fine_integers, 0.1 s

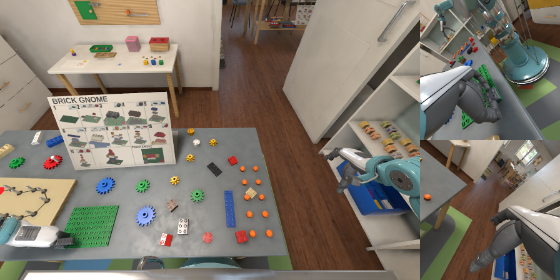R 390 -401 146, 0 0 -100, 99 -15 0, 96, tips 15 -12 123, 21 106 124, 4 106 125. L 212 471 9, 0 0 -100, -8 100 0, 17, tips 17 -24 107, 18 -68 108, 6 -45 63. Base. Head 0 52. Camera 138 0 632, 62 0 -78, 0 -100 0
38961,-40081,14553,23771,20522,-4,9600,1502,-1204,12307,2122,10566,12424,404,10634,12532,21206,47085,876,-1255,31347,-39,1679,1659,-2427,10718,1773,-6752,10837,637,-4461,6272,0,0,0,-3,9006

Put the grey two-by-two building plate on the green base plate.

38964,-40075,14559,23769,20522,-6,9600,1500,-1198,12309,2123,10560,12426,403,10630,12534,21210,47087,918,-1257,31345,-63,2145,1610,-2072,10721,1726,-7153,10837,635,-4463,6262,-5,5,1,-7,9007
